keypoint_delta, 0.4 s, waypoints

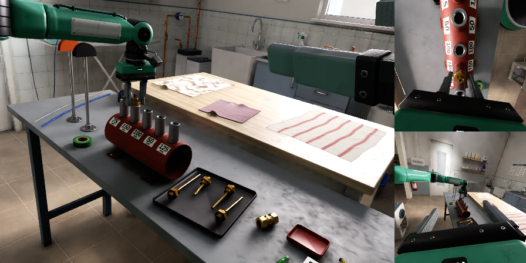R 114 9 237, -47 7 88, 82 -33 47, 110. L -165 303 890, 0 100 0, -80 0 -60, 37. Camera 1291, 4 40 92, 99 -11 0

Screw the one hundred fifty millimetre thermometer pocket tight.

R500500500500500500500500500 L501498500530501518471501475
